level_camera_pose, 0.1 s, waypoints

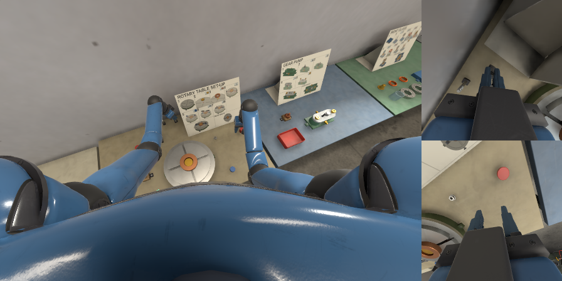R 181 762 427, -1 100 0, 100 1 5, 42. L -251 808 552, 20 95 23, 73 0 -68, 8. Base. Camera 899, 0 91 42, 100 0 0
R545690357499600500600501505042 L437702388520595523573500432008 B500500500

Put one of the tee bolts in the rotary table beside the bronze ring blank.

L439698384521595522574499433000
